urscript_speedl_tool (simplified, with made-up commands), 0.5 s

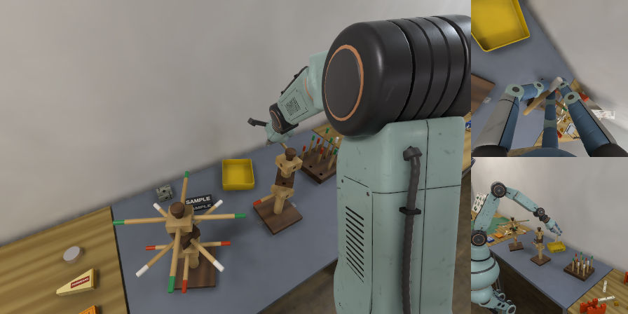R 145 485 646, 5 77 63, 68 -49 55, 17, tips 0 -9 145, 13 16 156, -16 12 156. Base. Head -29 42. Camera 730, 0 67 74, 100 0 0

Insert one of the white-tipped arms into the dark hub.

speedl(in_tool([0.054, -0.171, -0.042, 0.31, -0.30, -0.57]), a=5)
rq_move(252)
set_thumb([0.000, 0.000, 0.000])
set_index([0.000, 0.000, 0.000])
set_middle([0.000, 0.000, 0.000])
set_base([0.000, 0.000, 0.000])
set_head([0.00, 0.00])
